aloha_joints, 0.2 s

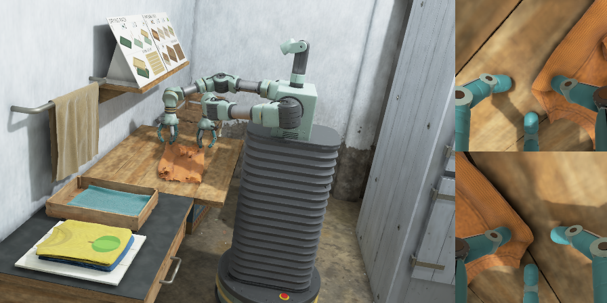R joints 91 16 -119 50 -88 82 -118, 636 -172 821, -5 8 -100, 53 -84 -10, 52, tips 0 -34 147, 29 17 146, -29 17 147. L joints 78 -22 -93 57 -138 110 120, 452 -193 819, 3 10 -99, 24 97 10, 52, tips 0 34 146, 29 -17 147, -29 -17 147. Torso joints 330. Base. Camera 106 1920 1593, 9 -93 -35, -98 -14 11
[1.368, -0.386, -1.629, 0.990, -2.407, 1.917, 2.101, 0.36, 0.000, 0.034, 0.146, 0.029, -0.017, 0.147, -0.029, -0.017, 0.147, 1.594, 0.287, -2.072, 0.871, -1.533, 1.438, -2.065, 0.36, 0.000, -0.034, 0.147, 0.029, 0.017, 0.146, -0.029, 0.017, 0.147, 0.330, 0.000, 0.000, 0.000]

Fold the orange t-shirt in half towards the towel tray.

[1.365, -0.374, -1.630, 1.009, -2.410, 1.916, 2.109, 0.36, 0.000, 0.033, 0.146, 0.029, -0.017, 0.147, -0.029, -0.016, 0.147, 1.589, 0.283, -2.071, 0.869, -1.533, 1.435, -2.061, 0.36, 0.000, -0.034, 0.146, 0.029, 0.017, 0.146, -0.029, 0.017, 0.146, 0.330, 0.000, 0.000, 0.000]
